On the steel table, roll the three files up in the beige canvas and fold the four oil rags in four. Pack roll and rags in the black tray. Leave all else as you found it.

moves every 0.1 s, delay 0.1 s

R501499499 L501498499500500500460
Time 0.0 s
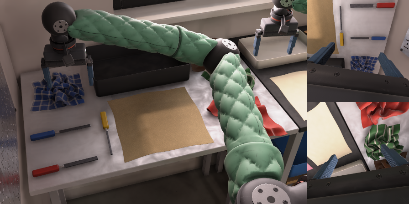C542 R604696530500600500400500492110e724655493 L439684473500600500400500492110e553674493

L500500499500502500460e502501500
L497503499499506501460e504498500
L495506499498510502460e507495500
L493507498497514503465e508489499
L492510498496516503500e510488499
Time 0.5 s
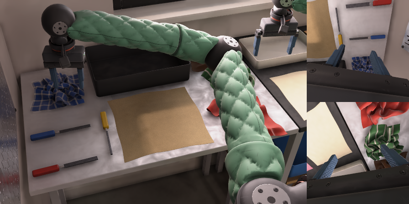C542 R604696530500600500400500492110e724655493 L436687473498600497400498506047e555670493

L491510500496516504500e509495500
L491509500496516504500e505505501
L490511499496516503500e500512501
L490511499496516503500
L491511499496516504500
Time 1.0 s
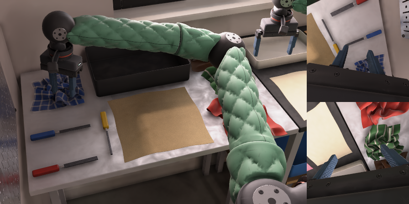C542 R604696530500600500400500492110e724656493 L431694474491599492407494535048e556670493

L491510499496516504500
L491510499496516503500
L491510499496517503500
L491510499497516503500
L491510499497516503500
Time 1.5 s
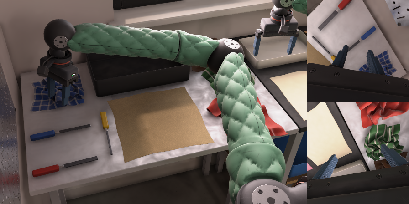C542 R604696530500600500400500492110e724655493 L426701474482598489422493562048e556675493

L491510499496516503500e499523501
L491511499496516504500e498528501
R501498499 L491512499496516504500e500524501
L491512499496516503500e500518500
L491516498496517503500
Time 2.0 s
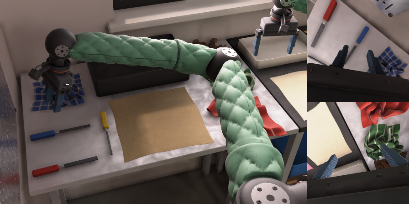C542 R604696530500600500400500492110e724655493 L420708474473596488445494583048e556684494

L490518499497516503500
L490524499496516502500
L490528499497514501500
L492529499498510501500
L494525498498506501500
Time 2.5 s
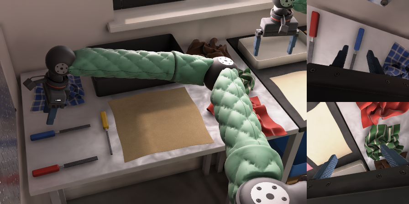C542 R604696530500600500400500492110e724655493 L415722474467594491468498595048e554693493

L497519498499504500500
L499510498
L500503499
hold
L501498499499500500500
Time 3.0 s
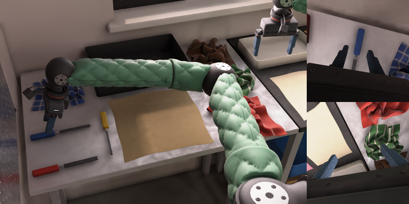C542 R604696530500600500400500492110e724655493 L413728474467594491472499596048e554697493

hold
L501498499500500500500
L501503499
L500512499
L500519499
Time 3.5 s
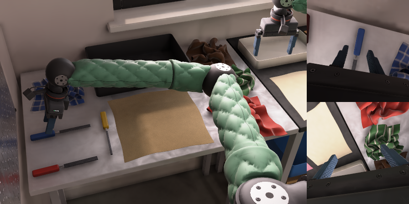C542 R604696530500600500400500492110e724655493 L413730474467594490472500596048e554698493

L499521500
L500515500
L501505499
hold
hold
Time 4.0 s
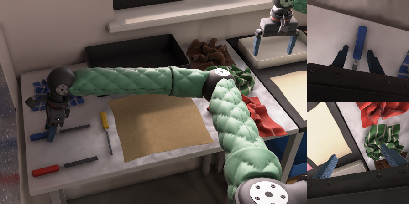C542 R604696530500600500400500492110e724655493 L413737474467594490472500596048e554702493

hold
hold
hold
L501496498
hold
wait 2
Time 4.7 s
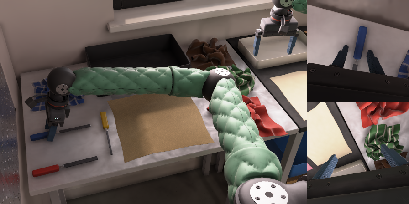C542 R604696530500600500400500492110e724655493 L413737474467594490472500596048e554702493

L501498499500499500460
L501498499500499500460
L501498499500500500460
L501498499500500500471
hold
hold
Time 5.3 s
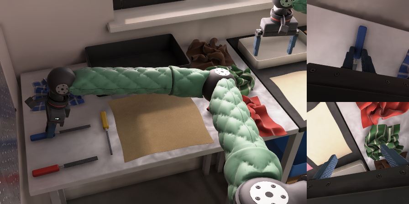C542 R604696530500600500400500492110e724655493 L413737474467594490471500596019e554702493

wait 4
Le503494501
Le504474503
Le505458504
Re497505502 Le503455502
Le501454500
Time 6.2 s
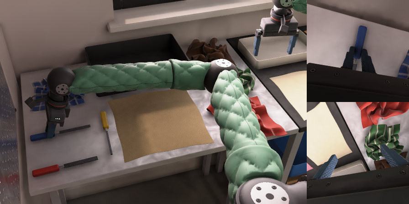C542 R604696530500600500400500492110e724656493 L413737473467594490471500596019e555686494

Le501456499
Le498458497
Le495456495
Le494457493
Le492459492
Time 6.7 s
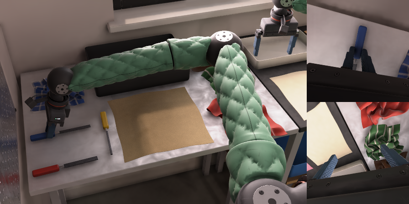C542 R604696530500600500400500492110e724655493 L413737473467594490471500596019e553659491

Le491462491
Le490464490
Le489466489
Le487467488
Le486470487
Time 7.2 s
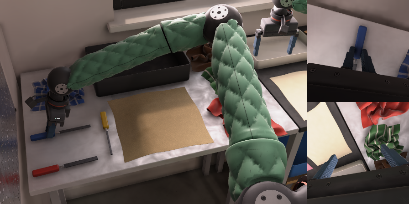C542 R604696530500600500400500492110e724655493 L413737474467594490471500596019e547636484

Le485471486
Le484473486
Le484475486
Le484478486
Le484481486
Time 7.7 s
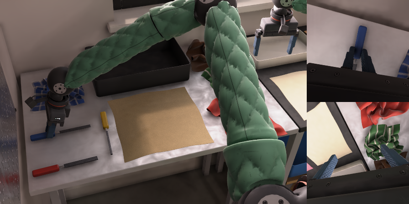C542 R604696530500600500400500492110e724655493 L413737473467594490471500596019e538617474

Le484484487
Le484485487
Le484487487
Le484489488
L501498499
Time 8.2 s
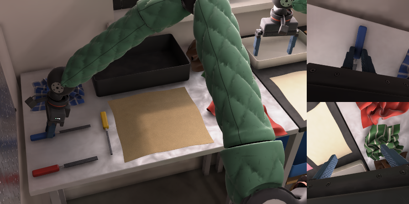C542 R604696530500600500400500492110e724655493 L413737474467594490471500596019e529605464

hold
hold
Le498505503
Le494501499
Le491499496
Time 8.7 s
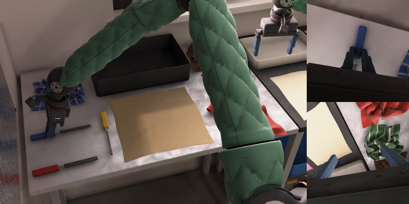C542 R604696530500600500400500492110e724655493 L413737474467594490471500596019e527603462

Le491499496
L504491500
L508482502e514501505
L516474504e525498506
L525470507e532494505
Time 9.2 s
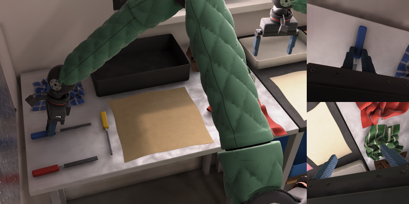C542 R604696530500600500400500492110e724655493 L415733474468594490471500596019e530598458

L533476510501501499500e535495505
L540487512e535500507
L543495513500500498500
L543498513500499498500
L544499514501500498500
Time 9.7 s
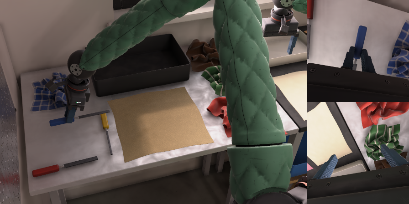C542 R604696530500600500400500492110e724655493 L434725480469595491471500596019e549594458

L543499514501500498500
L543498513501500498500e531504505
L543499513500500498500e530505504
L543499513500500498500e532506504
L543500513501500498500e532508505
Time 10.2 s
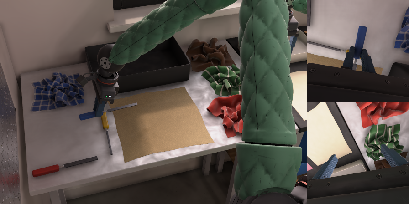C542 R604696530500600500400500492110e724655493 L457725488472596492471500596019e567592457

L543499514501500498500e532508504
L543499514501500498500
L543500513501500498500e527506500
L542502513501500498500e514498495
L535508511500500498500e502498497
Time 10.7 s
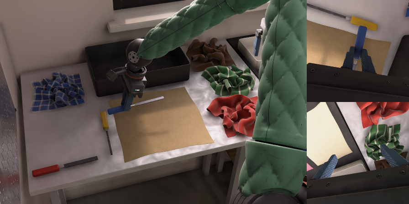C542 R605696530500600500400500492110e724655493 L481726496475597493471499596019e582591454

L525516508500500498500e495504504
L515519505
L507517502
L503510500
hold
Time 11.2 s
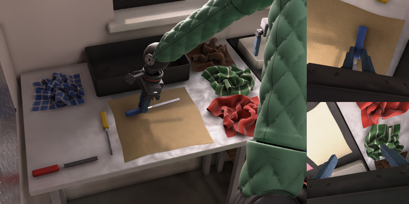C542 R605696530500600500400500492110e724655493 L491734499477597493471500596019e581592455

hold
hold
L499499499
hold
hold
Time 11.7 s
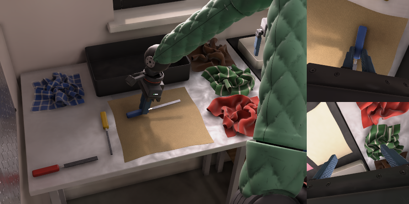C542 R605696530500600500400500492110e724655493 L491735499477597493471500596019e581592455

L498500499
hold
hold
hold
L500499499500500500511
hold
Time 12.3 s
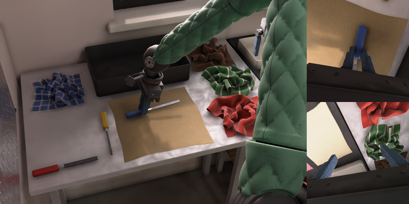C542 R605696530500600500400500492110e724655493 L490735499477597493471500596019e580592455

hold
hold
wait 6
L500498498
hold
hold
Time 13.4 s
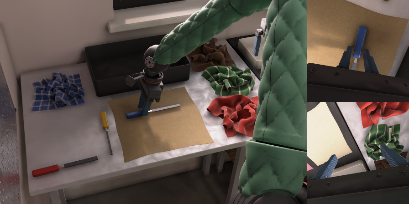C542 R605696530500600500400500492110e724655493 L491735499477597493471500596030e581592455

hold
L498488499500500500514
L495477496e499495496
L485473487
L474477476
L467487469
